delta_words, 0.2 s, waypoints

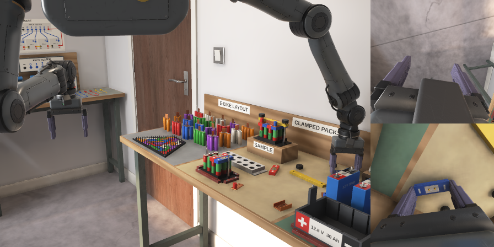R 556 503 1141, 0 100 0, -98 0 18, 71. L -395 339 1114, 0 100 0, 98 0 18, 94. Base. Camera 523, -1 27 96, 100 2 0

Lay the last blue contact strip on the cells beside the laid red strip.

R left 27 up 13 away 3 ccw 3 close 9 L right 0 B500500500
